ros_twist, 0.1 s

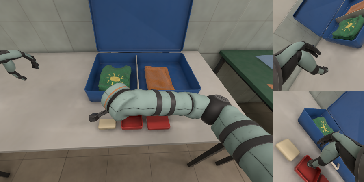R 463 50 100, 1 0 -100, 99 14 1, 61, tips 12 3 104, 18 76 105, 3 76 105. L 558 371 221, 17 -3 -99, -92 34 -17, 44, tips 12 -11 104, 18 -67 105, 3 -68 105. Base. Head -3 36. Camera 191 -2 509, 66 -4 -75, -5 -100 1

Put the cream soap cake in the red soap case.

right_twist: {linear: {x: -0.038, y: 0.117, z: -0.052}, angular: {x: 0.01, y: -0.01, z: -0.28}}
right_gripper: {position: 0.061}
right_thumb: {thumb_x: 0.000, thumb_y: 0.000, thumb_z: 0.000}
right_index: {index_x: 0.000, index_y: 0.000, index_z: 0.000}
right_middle: {middle_x: 0.000, middle_y: 0.000, middle_z: 0.000}
left_twist: {linear: {x: 0.000, y: 0.000, z: 0.000}, angular: {x: 0.00, y: 0.00, z: 0.00}}
left_gripper: {position: 0.044}
left_thumb: {thumb_x: 0.000, thumb_y: 0.000, thumb_z: 0.000}
left_index: {index_x: 0.000, index_y: 0.000, index_z: 0.000}
left_middle: {middle_x: 0.000, middle_y: 0.000, middle_z: 0.000}
cmd_vel: {linear: {x: 0.000, y: 0.000}, angular: {z: 0.00}}
head: {pan: 0.00, tilt: 0.00}
